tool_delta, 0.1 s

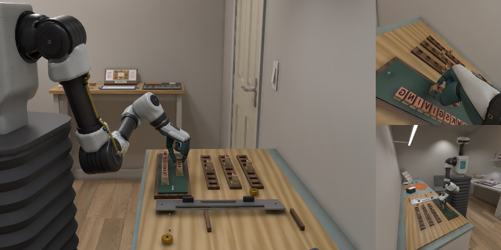R -27 489 1364, 1 100 -1, 100 -1 5, 5, tips 15 33 124, 15 61 126, 7 45 63, -10 43 56, -22 42 51. Base. Camera 546, 0 26 97, 100 -1 0

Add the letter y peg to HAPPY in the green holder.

R499500505499502500495t501512496i502488496m500500500r500500500l500500500 B500500500
